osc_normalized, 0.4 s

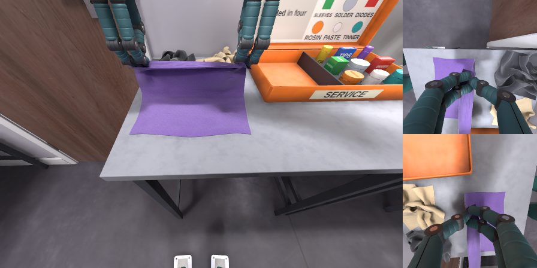R 456 -80 101, 1 0 -100, -100 1 -1, 0, tips 0 -8 145, 12 5 143, -12 0 140. L 458 120 98, 0 0 -100, 100 -1 0, 0, tips 0 8 144, 12 -6 144, -12 -2 141. Base. Head 0 52. Camera 183 0 214, 61 0 -79, 0 -100 0

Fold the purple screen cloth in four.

[-0.088, -0.006, -0.046, 0.000, 0.000, 0.000, 1.00, 0.000, 0.000, 0.000, 0.000, 0.000, 0.000, 0.000, 0.000, 0.000, -0.088, -0.001, -0.044, 0.000, 0.000, 0.000, 1.00, 0.000, 0.000, 0.000, 0.000, 0.000, 0.000, 0.000, 0.000, 0.000, 0.000, 0.000, 0.000, 0.000, 0.000]
